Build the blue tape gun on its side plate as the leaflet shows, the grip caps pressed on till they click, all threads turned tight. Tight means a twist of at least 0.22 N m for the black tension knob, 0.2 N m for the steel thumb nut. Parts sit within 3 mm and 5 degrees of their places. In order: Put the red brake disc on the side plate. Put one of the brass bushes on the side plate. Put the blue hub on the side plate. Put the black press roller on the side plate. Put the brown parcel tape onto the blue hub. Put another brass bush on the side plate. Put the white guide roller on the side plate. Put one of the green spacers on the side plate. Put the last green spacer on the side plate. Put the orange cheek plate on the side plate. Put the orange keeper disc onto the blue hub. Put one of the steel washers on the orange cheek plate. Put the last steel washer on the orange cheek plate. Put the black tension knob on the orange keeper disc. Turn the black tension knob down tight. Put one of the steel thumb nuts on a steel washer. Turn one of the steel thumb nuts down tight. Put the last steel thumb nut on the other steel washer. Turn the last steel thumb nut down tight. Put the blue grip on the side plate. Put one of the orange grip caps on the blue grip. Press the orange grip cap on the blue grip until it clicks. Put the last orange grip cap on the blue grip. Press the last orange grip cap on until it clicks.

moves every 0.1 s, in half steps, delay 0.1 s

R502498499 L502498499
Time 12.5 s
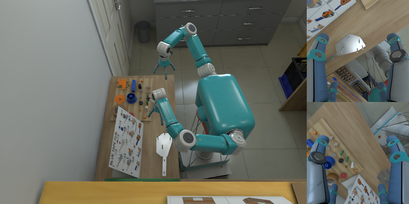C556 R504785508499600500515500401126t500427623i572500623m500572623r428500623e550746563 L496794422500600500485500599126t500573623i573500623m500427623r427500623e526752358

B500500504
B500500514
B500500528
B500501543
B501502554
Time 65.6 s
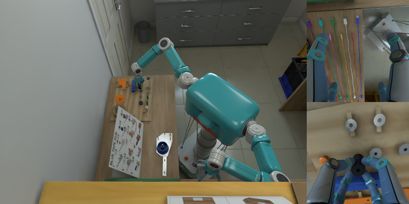C556 R451856533500600500417500444022t500483624i518500624m500519624r483500624e510766552 L560793330500600500435500576126t500573623i573500623m500427623r427500623e626756304

Rt500513493i481500490m500481489r519500489
Rt500514492i481500489m500480488r520500488
Rt500513493m500481490
R500498500500498500500
Ri482500490
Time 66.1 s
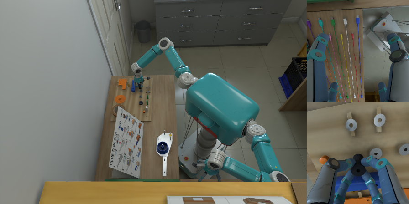C556 R451857533500600500417500444019t500484623i517500623m500517623r484500623e510766552 L560793330500600500435500576126t500573623i573500623m500427623r427500623e626756304

R501494502500502500500
R501474502
R503454496
R508440480
R515438460e523502509
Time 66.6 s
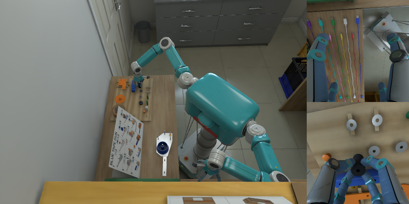C556 R451852533500600500417500444019t500484623i517500622m500517623r484500623e512765553 L560793330500600500435500576126t500573623i573500623m500427623r427500623e626756304

R525452431e511500503
R530472407e494498497
R536486396e480498492
R536490396500502500500e468498487
R536490396e458496481
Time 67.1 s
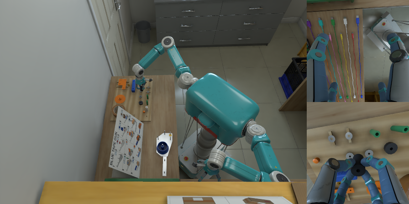C556 R458842513500600500417500444019t500484623i517500622m500517623r484500623e513765553 L560794330500600500435500576126t500573623i573500623m500427623r427500623e626756304

R536490396
R537492395
R537492395
R536490396500502500500
R536490396
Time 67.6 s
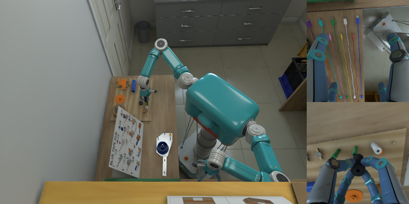C556 R467840484500600500416500445019t500484623i517500622m500517623r484500623e499763545 L560793330500600500435500576126t500573623i573500623m500427623r427500623e626756304

R536492397
R537492399499502498500
R544490398e430484406
R551490403498502501500
R559490410
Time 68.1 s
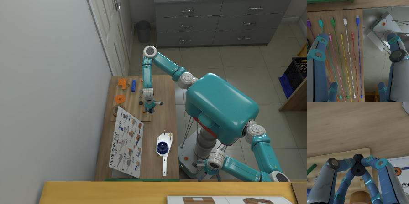C556 R478838456500600501416501446019t500484623i517500622m500517623r484500623e479761524 L560793330500600500435500576126t500573623i573500623m500427623r427500623e626756304

R568490415500502500500
R574490418
R577492423e477484383
R576492431
R570494436500502500500
